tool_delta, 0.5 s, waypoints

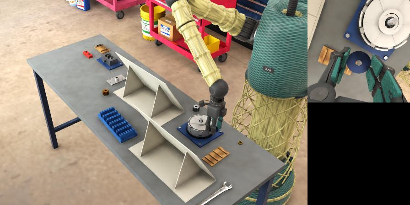R 286 1186 1312, -1 100 -1, 63 1 78, 46. Camera 1301, 0 62 79, 100 1 0

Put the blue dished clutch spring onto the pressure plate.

R577533475500501466497
